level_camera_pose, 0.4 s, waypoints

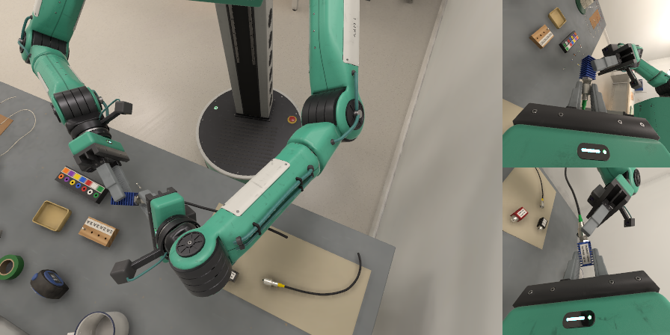R -285 525 182, 50 24 -83, -4 -95 -30, 24. L -233 522 165, -65 49 58, 5 -73 68, 17. Base. Camera 766, -6 91 40, 100 7 0
R429631295550524417496405470024 L442631291435549558505427568017 B500500500

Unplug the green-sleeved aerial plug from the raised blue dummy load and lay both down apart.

R429632295550515415496402481000 L441631292435539565505417555036
